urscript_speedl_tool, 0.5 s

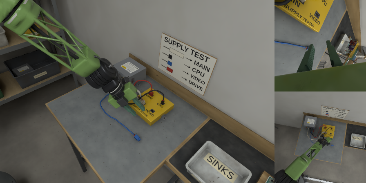R 20 615 511, 62 78 -10, 79 -61 6, 37. Base. Camera 727, 1 69 72, 100 -2 0

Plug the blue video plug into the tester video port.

speedl(in_tool([-0.055, -0.074, 0.031, 0.30, -0.50, -1.06]), a=5)
rq_move(164)
set_base([0.000, 0.000, 0.000])
